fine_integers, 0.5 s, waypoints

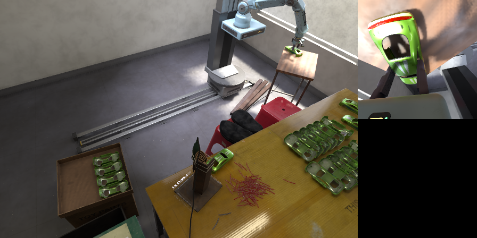R 486 304 730, 0 -1 -100, -8 -100 1, 45. Base. Camera 1624 -1597 1807, -59 34 -73, 49 87 1
48647,30438,73008,31286,-1277,81,4546,0,0,0

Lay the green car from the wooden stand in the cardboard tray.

48590,30443,83802,31341,-1279,-16,3572,1,1,0
